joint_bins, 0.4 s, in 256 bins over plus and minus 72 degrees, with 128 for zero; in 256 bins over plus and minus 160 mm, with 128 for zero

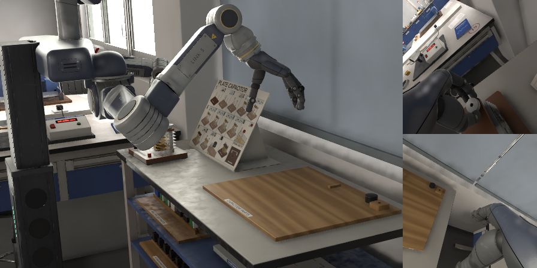R joints 90 91 -47 92 82 -97 14, 401 -491 359, 0 0 -100, 97 -26 0, 96, tips 15 -12 123, 21 106 124, 4 106 125, -13 107 122, -28 104 102. L joints 72 94 -99 89 58 -91 106, 453 514 139, -1 0 -100, -4 -100 0, 20, tips 16 -28 124, 24 -63 126, 6 -64 125, -10 -40 62, -21 -40 56. Torso joints 613. Base. Camera -310 -1741 651, 37 90 -24, 92 -40 -5

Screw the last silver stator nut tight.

128 127 127 129 127 129 128 255 128 128 128 128 128 128 128 128 128 128 128 128 128 128 128 155 129 126 140 134 184 52 14 128 124 126 127 129 127 129 130 127 128 127 126 127 127 126 133 128 128 128
